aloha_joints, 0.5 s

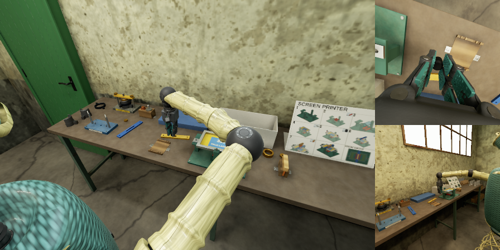R joints 101 11 86 85 101 89 -118, 747 164 150, -1 0 -100, -20 98 0, 18. Torso joints 588. Base. Camera 139 -385 762, 66 48 -57, 56 -83 -4
[1.767, 0.195, 1.495, 1.488, 1.771, 1.550, -2.063, 0.16, 0.588, 0.000, 0.000, 0.000]

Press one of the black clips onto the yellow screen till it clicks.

[1.771, 0.379, 1.498, 1.535, 1.754, 1.580, -2.197, 0.00, 0.590, 0.000, 0.000, 0.000]
